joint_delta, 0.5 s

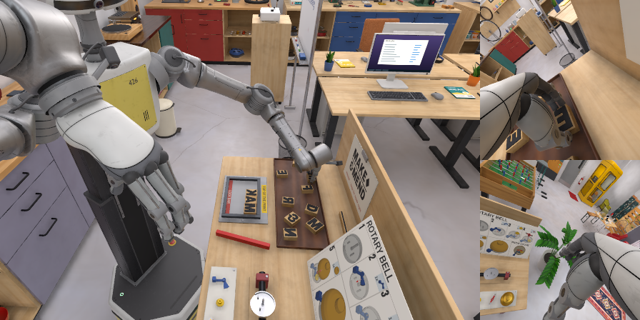R joints 80 75 -32 94 -100 99 -146, 597 -314 1484, 0 0 -100, 100 0 0, 104, tips 9 -10 133, 25 112 135, 7 113 135, -11 113 131. L joints 43 50 -65 67 52 -95 150, 600 539 893, 0 0 -100, 52 -86 0, 46, tips 13 -19 134, 26 -80 135, 7 -81 135, -11 -44 68. Torso joints 913. Base. Camera 852 -476 1776, -42 66 -62, 84 54 0

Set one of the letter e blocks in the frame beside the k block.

R501501501501501501500500 L481579510687484456508485t501485498i500507499m499506498r500498494 B500500500
